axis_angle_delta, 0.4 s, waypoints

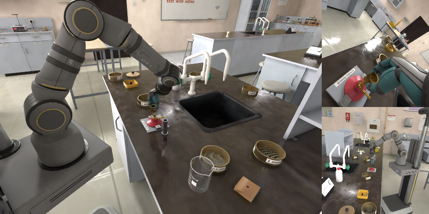R 449 -56 94, 0 0 -100, 38 93 0, 21, tips 13 23 104, 21 57 105, 6 56 105. Camera -61 -490 503, 68 52 -52, 62 -78 2

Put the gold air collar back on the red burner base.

position: 0.0 -0.2 -0.3; rotation: -0.02 -0.12 -0.99 1.0; gripper: 0.6; thumb: 0.1 1.0 -0.3; index: -0.1 -0.5 -0.1; middle: 0.0 -0.5 -0.2
